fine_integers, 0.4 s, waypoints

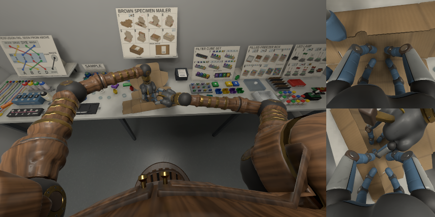R 667 -61 96, 64 46 -61, 58 -81 0, 50, tips 0 -35 179, 34 0 179, 0 35 179, -32 2 178. L 735 22 24, -1 -1 -100, -70 71 0, 42, tips 0 28 179, 28 0 179, 1 -34 182, -34 1 181. Base. Head -8 56. Camera 107 -10 762, 56 -8 -83, -14 -99 0
66670,-6118,9572,-24790,-7956,-12110,5004,0,-3500,17902,3430,-19,17868,-4,3464,17883,-3210,154,17774,73453,2156,2425,11884,-28941,26,4171,0,2776,17918,2804,24,17876,71,-3354,18177,-3414,147,18148,0,0,0,-1382,9689

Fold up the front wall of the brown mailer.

66539,-6274,9001,-24848,-7935,-12042,5047,0,-3506,17901,3465,-26,17881,-16,3504,17898,-5984,195,18472,73409,2171,1998,11875,-28826,-63,4270,0,2769,17920,2818,12,17873,44,-3412,18086,-3531,49,18259,-31,-11,-10,-1377,9689
